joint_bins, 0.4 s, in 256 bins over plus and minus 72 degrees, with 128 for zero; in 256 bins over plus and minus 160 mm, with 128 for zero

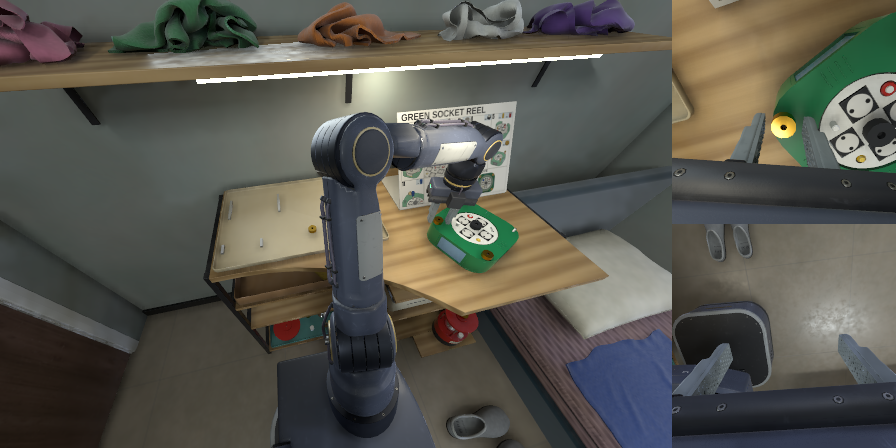R joints -12 -5 -24 109 -23 72 -5, 328 -348 842, 0 0 -100, 0 -100 0, 110. L joints 84 7 63 91 -26 79 54, 358 450 861, 0 0 -100, 95 -33 0, 38. Torso joints 295. Base. Head 78 47. Camera -13 78 1308, 14 67 -73, 98 -20 0

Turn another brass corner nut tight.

128 128 128 128 128 128 128 255 123 127 122 128 130 127 206 87 128 128 128 128 128 128
